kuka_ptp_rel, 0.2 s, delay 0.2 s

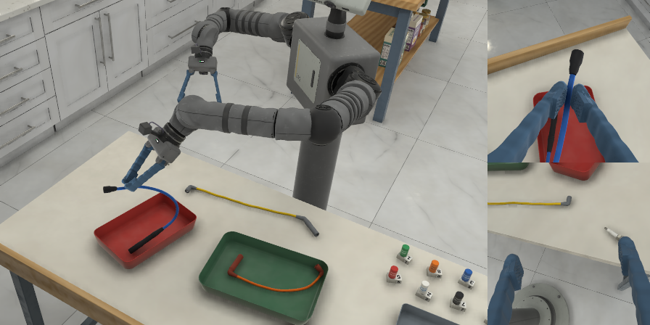R joints 64 62 -60 130 -108 64 -19, 456 -95 189, 26 70 -67, 92 -39 -5, 124. L joints 111 47 -112 83 -128 64 38, 768 360 250, 70 11 -70, 16 -99 0, 6. Camera 873 1451 1167, -29 -74 -61, -95 32 6

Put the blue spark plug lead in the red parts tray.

L: PTP_REL {A1 -3.77, A2 -0.90, A3 0.24, A4 0.88, A5 -3.04, A6 -0.60, A7 6.13}
L: GRIP(0.0)
